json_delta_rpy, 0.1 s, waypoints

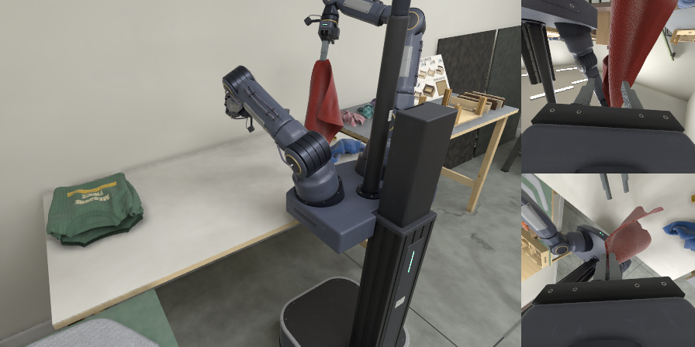R 378 -127 1330, -27 38 -88, 51 -73 -47, 3. L 443 1 1114, -69 -71 -8, 72 -70 1, 50. Base. Camera -612 787 1589, 74 -46 -50, -54 -84 -3

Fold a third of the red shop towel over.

{"right": {"position": {"x": -2.0, "y": -0.8, "z": -0.4}, "rotation": {"roll": 0.0, "pitch": -0.1, "yaw": -0.2}, "grip": 0.00}, "left": {"position": {"x": -0.2, "y": -2.6, "z": 0.5}, "rotation": {"roll": 0.0, "pitch": 0.0, "yaw": 0.5}}, "base": {"forward": 0.4, "left": 0.0, "turn_left": 0.0}}
